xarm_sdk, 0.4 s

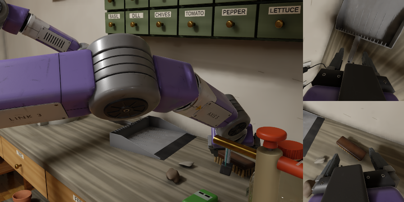R 722 -294 77, 70 31 -64, 51 -85 16, 94. L 678 185 115, 49 -5 -87, -83 -32 -45, 58. Camera 37 -693 403, 66 71 -24, 73 -69 0
right.set_servo_cartesian([722.0, -294.4, 76.7, 166.2, -48.6, 41.6])
right.set_gripper_position(850)
left.set_servo_cartesian([677.8, 185.4, 114.6, -152.5, -11.8, -74.7])
left.set_gripper_position(524)

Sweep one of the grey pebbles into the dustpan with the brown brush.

right.set_servo_cartesian([723.2, -294.3, 75.6, 166.3, -49.1, 41.6])
left.set_servo_cartesian([706.4, 195.1, 91.5, -149.5, -12.9, -83.7])
